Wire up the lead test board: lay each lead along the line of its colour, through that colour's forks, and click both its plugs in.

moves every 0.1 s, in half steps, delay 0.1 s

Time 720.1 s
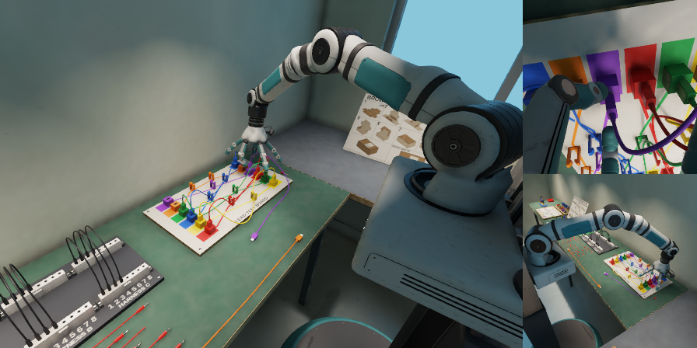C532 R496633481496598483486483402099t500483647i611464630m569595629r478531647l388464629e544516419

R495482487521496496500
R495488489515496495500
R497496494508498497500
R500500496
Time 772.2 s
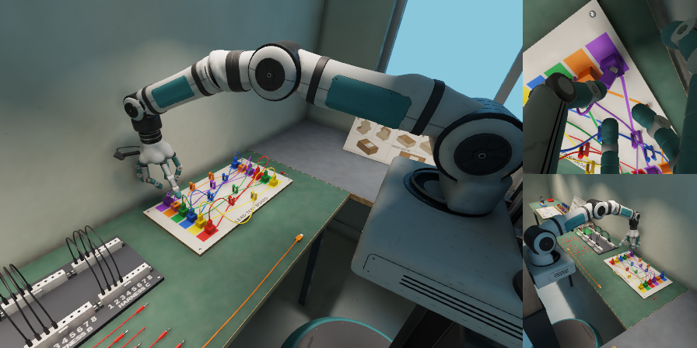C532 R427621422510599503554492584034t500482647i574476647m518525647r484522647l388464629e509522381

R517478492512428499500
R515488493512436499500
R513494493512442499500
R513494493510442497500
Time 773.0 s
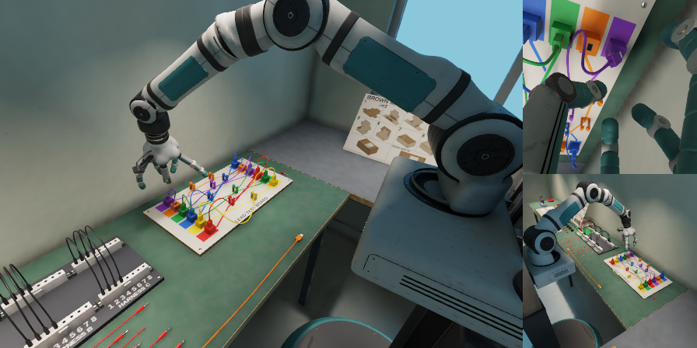C532 R432615420498597525464476590034t500482647i574476647m518525647r484522647l388464629e514499374

R513502495510442499500
R515504495510442499500
R515504495510444501500
R515506495510442501500
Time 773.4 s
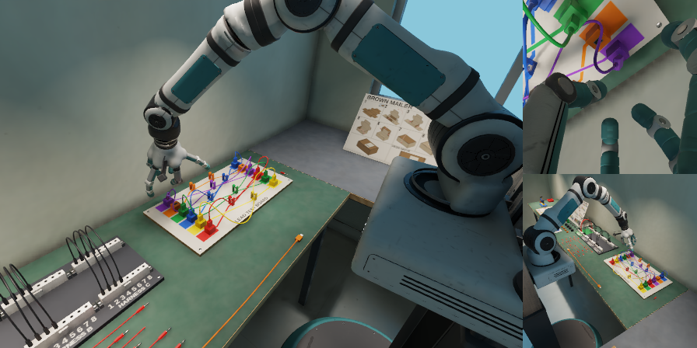C532 R434616419487595529429470564034t500482647i574476647m518525647r484522647l388464629e517492372

R514508497510438499500
R515510495510434499500
R517512496510434499500
R514512497510442499500
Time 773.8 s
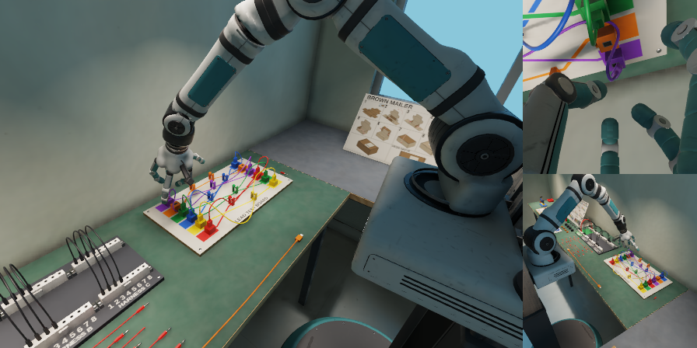C532 R436618418473592527408467522034t500482647i574476647m518525647r484522647l388464629e521488373

R508516499510454501500
R500528504506476501500
R491534511
R487532513500498500500
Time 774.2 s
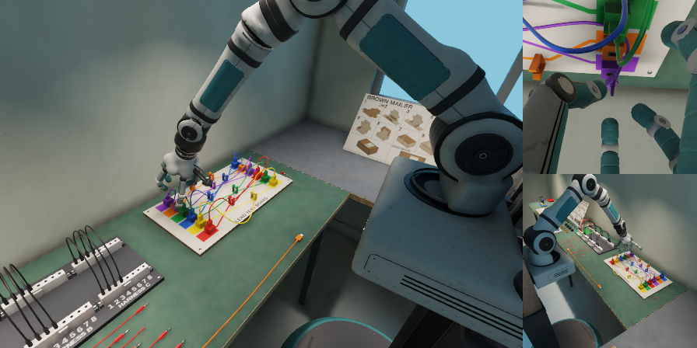C532 R437622417465591523406467489034t500482647i574476647m518525647r484522647l388464629e521489376

R489524509
R495512506
hold
hold
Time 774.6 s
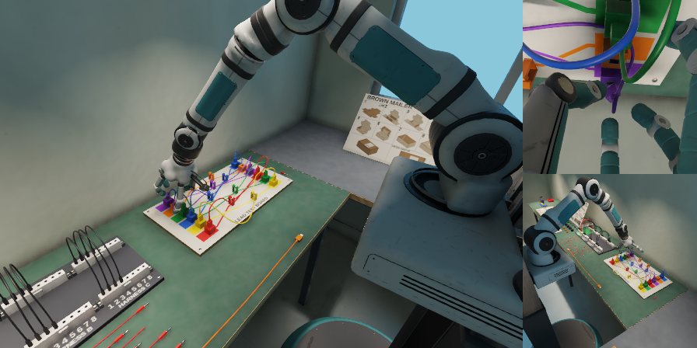C532 R435628419465591522406467488034t500482647i574476647m518525647r484522647l388464629e518494378

R502498500
R498504502
R494510503
R490510503
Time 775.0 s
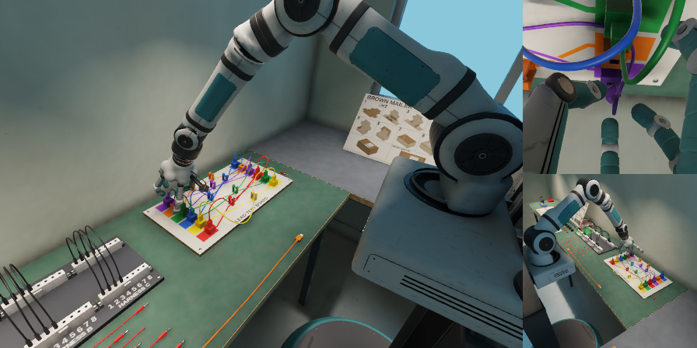C532 R434629420465591522406467488034t500482647i574476647m518525647r484522647l388464629e518495378

R490508503
R494506503
R496504504500502500500
hold
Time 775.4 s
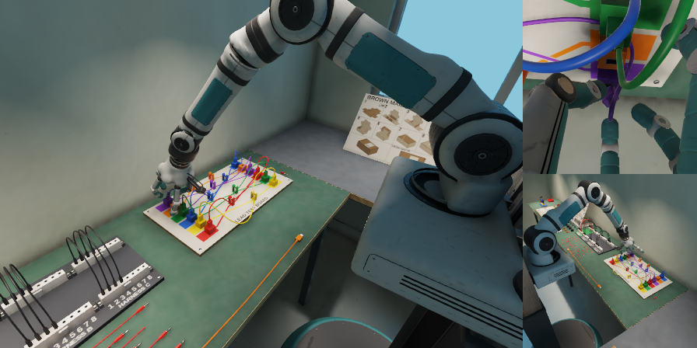C532 R431631420465591522406467488034t500482647i574476647m518525647r484522647l388464629e516498378

hold
hold
Rt500510500m496494501r504494501
hold
Rm496494501r504494501
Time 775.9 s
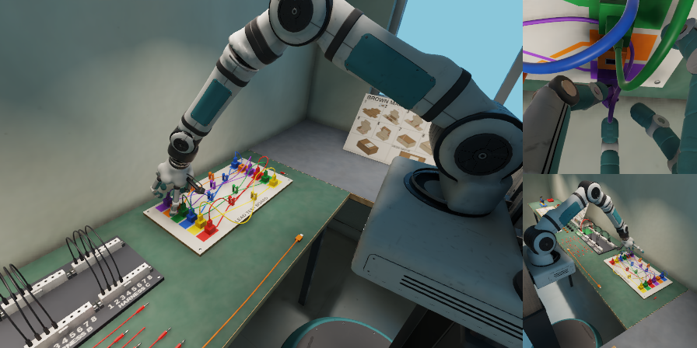C532 R431632421465591523406467489028t500486647i574476647m516522648r486520647l388464629e516499378

Rm496494500r504494500
Rm496494500r504494500
Rm496494500r505494499
Rm495494500r506493498
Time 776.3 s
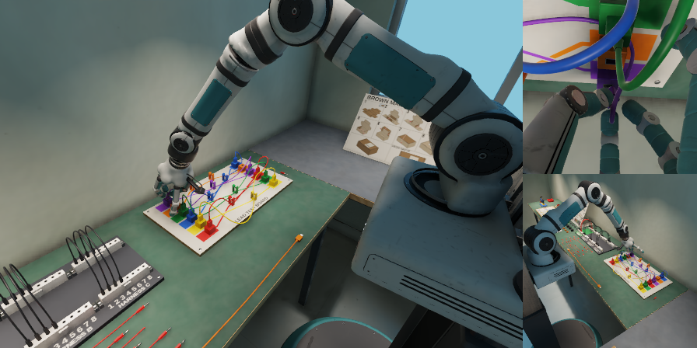C532 R431632421465591523406467489014t500491647i574476647m512516648r490513648l388464629e516499378

Rt500501500m495493499r505493498
Rt500502500m494492497r505492498
Rt500503499r505491496
Rt500504498r507489493
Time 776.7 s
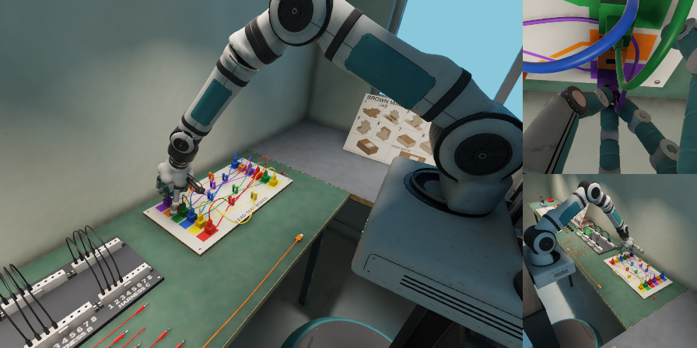C532 R431631421465591523406467489004t500491648i574476647m507508648r494507648l388464629e516499378

Rt500505497r509490492
Rt500505496r509493493
Rt500503498r504499497
Rt500501499m496498498r502501499
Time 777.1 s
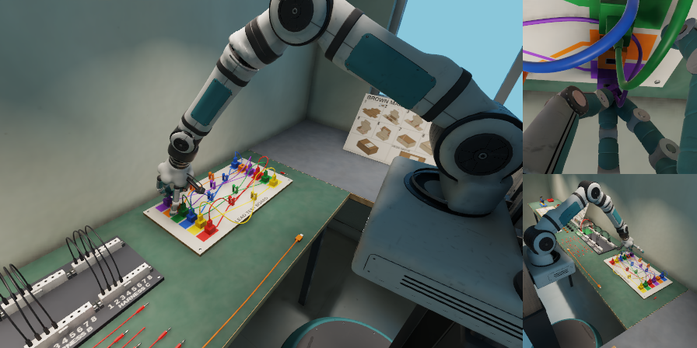C532 R431631420465591523406467489000t500492646i574476647m508507647r496503645l388464629e516499378

Rt500492500r501501500
Rt500490500r501501500
Rt500490499
Rt500490500
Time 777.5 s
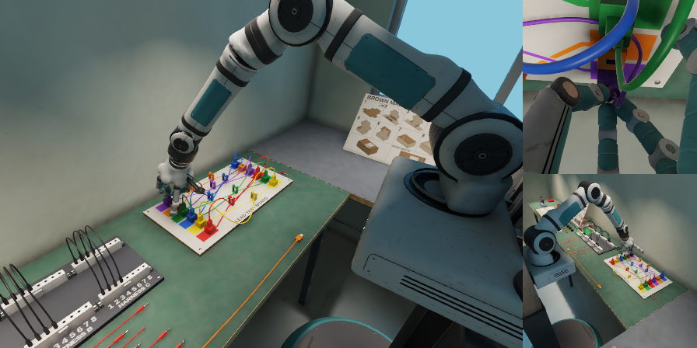C532 R431632421465591523406467489006t500484646i574476647m507507647r494504646l388464629e516499378

hold
hold
hold
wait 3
R504496500
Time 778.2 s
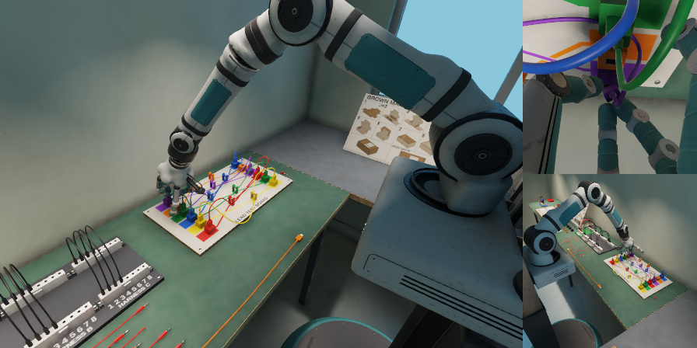C532 R431632421465591523406467489011t500476646i574476647m507507647r494504646l388464629e516499378

R504494498
R504494498
hold
hold
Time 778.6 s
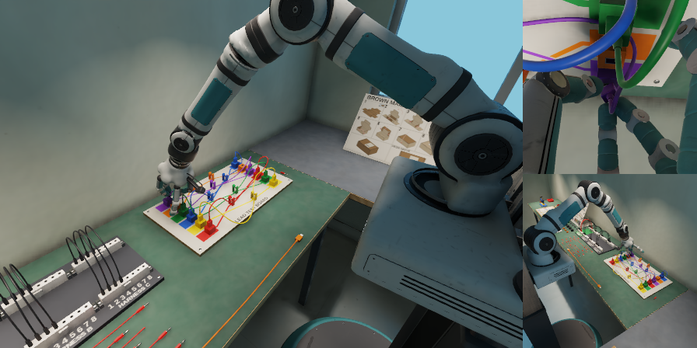C532 R432631420465591523406467489011t500476646i574476647m507507647r494504646l388464629e516498378

hold
hold
R502498502
hold
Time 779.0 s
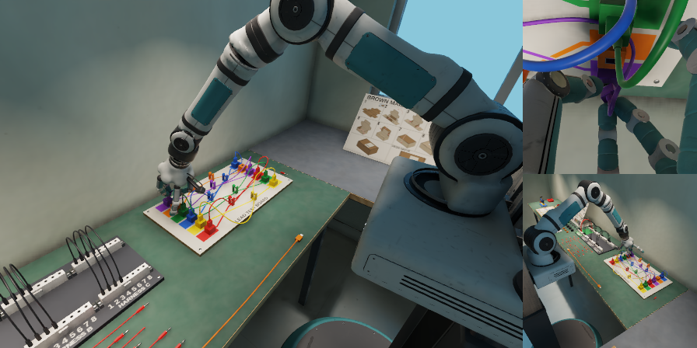C532 R432631420465591523406467489011t500476646i574476647m507507647r494504646l388464629e516498378

R502500500
hold
R502498500
hold
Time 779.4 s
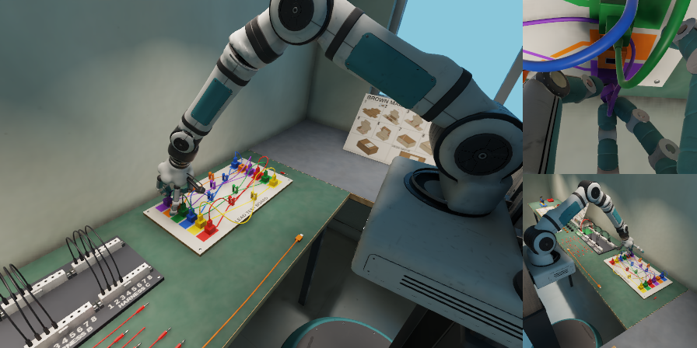C532 R432631420465591523406467489011t500476646i574476647m507507647r494504645l388464629e516498378

Rt500509501
Rt500509502
Rt500509501
Rt500510499
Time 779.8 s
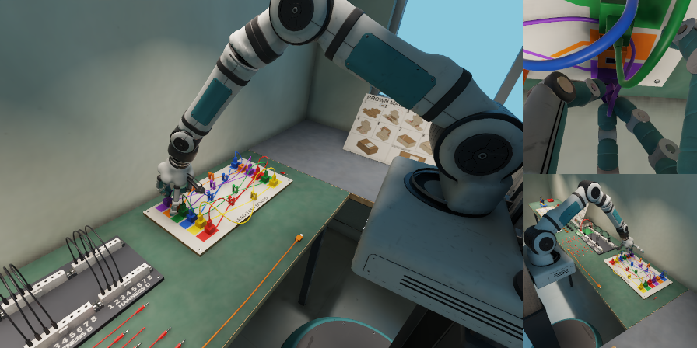C532 R431631420465591523406467489007t500482648i574476647m507507647r494504645l388464629e516498378

hold
hold
Rt500505499m496497498r503501500
Rt500507497m494495496r505502499
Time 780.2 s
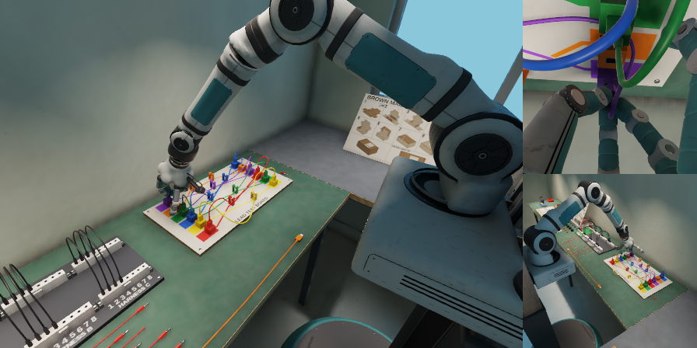C532 R431631420465591523406467489001t500490648i574476647m506507647r495504646l388464629e516498378

Rt500508496m493493494r506502499
Rt500508495m491491492r507501498
Rt500508494m491489491r507500497
Rm490488490r508499497
